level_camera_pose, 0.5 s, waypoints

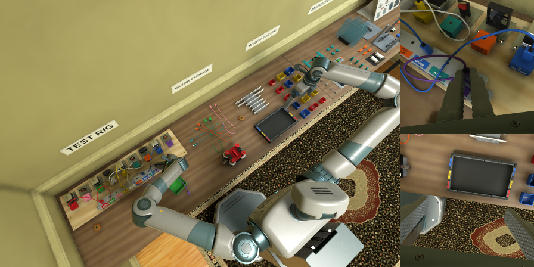R 522 950 616, 0 100 0, 81 0 59, 128. L -277 1295 338, -67 73 17, 24 0 97, 11. Base. Camera 1353, 0 92 40, 100 0 0
R631738404500600500581500559128 L431824334433573517524500597011 B500500500

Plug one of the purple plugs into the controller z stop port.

R630738404500600500581500559128 L431825335435574516524500597000
